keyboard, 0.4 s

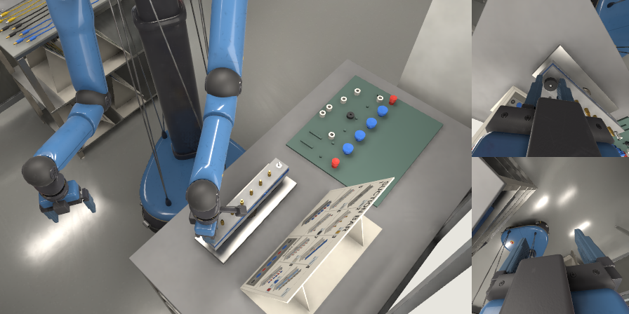R -500 1072 516, 0 100 0, -96 0 -27, 94. L -112 1101 459, 0 100 0, 16 0 99, 32. Base. Camera 1207, -3 84 54, 100 4 0

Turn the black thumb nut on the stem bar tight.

L> d1 w1 q45
